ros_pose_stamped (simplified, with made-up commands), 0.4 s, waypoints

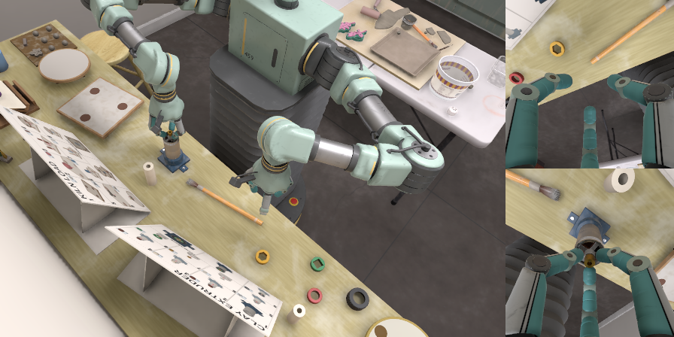R 417 -55 146, 0 0 -100, 8 -100 0, 19, tips 0 -18 147, 15 9 147, -15 9 146. L 400 300 194, 0 0 -100, 8 -100 0, 52, tips 0 34 147, 29 -17 147, -30 -17 147. Base. Camera 807 523 989, -46 -32 -83, -68 73 10
right_pose: {position: {x: 0.4173, y: -0.0552, z: 0.1464}, orientation: {x: 0.999, y: 0.041, z: 0.000, w: 0.001}}
right_gripper: {position: 0.0194}
right_thumb: {thumb_x: 0.0000, thumb_y: -0.0178, thumb_z: 0.1467}
right_index: {index_x: 0.0153, index_y: 0.0092, index_z: 0.1468}
right_middle: {middle_x: -0.0151, middle_y: 0.0087, middle_z: 0.1463}
left_pose: {position: {x: 0.4003, y: 0.2997, z: 0.1944}, orientation: {x: 0.999, y: 0.041, z: 0.000, w: 0.001}}
left_gripper: {position: 0.0521}
left_thumb: {thumb_x: 0.0000, thumb_y: 0.0341, thumb_z: 0.1467}
left_index: {index_x: 0.0295, index_y: -0.0168, index_z: 0.1469}
left_middle: {middle_x: -0.0297, middle_y: -0.0168, middle_z: 0.1469}
base: {forward: 0.0000, left: 0.0000, turn_left: 0.000}

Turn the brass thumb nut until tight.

right_pose: {position: {x: 0.4173, y: -0.0553, z: 0.1467}, orientation: {x: 0.866, y: 0.500, z: 0.000, w: 0.001}}
right_gripper: {position: 0.0196}
right_thumb: {thumb_x: 0.0000, thumb_y: -0.0179, thumb_z: 0.1467}
right_index: {index_x: 0.0151, index_y: 0.0091, index_z: 0.1467}
right_middle: {middle_x: -0.0152, middle_y: 0.0086, middle_z: 0.1464}
left_pose: {position: {x: 0.4003, y: 0.2996, z: 0.1944}, orientation: {x: 0.999, y: 0.041, z: 0.000, w: 0.001}}
left_gripper: {position: 0.0520}
left_thumb: {thumb_x: 0.0000, thumb_y: 0.0335, thumb_z: 0.1466}
left_index: {index_x: 0.0296, index_y: -0.0168, index_z: 0.1468}
left_middle: {middle_x: -0.0299, middle_y: -0.0167, middle_z: 0.1469}
